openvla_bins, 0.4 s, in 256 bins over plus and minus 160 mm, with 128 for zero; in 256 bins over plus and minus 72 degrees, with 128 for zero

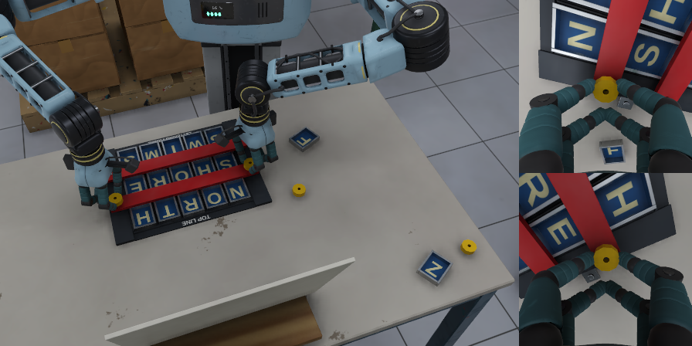R -318 50 1063, 0 63 78, -10 77 -62, 20, tips 19 -17 130, 19 19 130, -19 5 126, -19 -5 126. L -9 -28 1125, 1 63 78, -55 -65 53, 18, tips 19 18 129, 19 -17 130, -19 -5 126, -19 5 126. Base. Camera 900, 0 -63 -78

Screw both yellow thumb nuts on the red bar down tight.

137 121 134 128 185 199 13 128 128 128 128 128 128 128 128 128 128 128 128 127 138 120 129 185 198 8 128 127 128 128 128 128 128 128 128 128 128 128 128 128 128
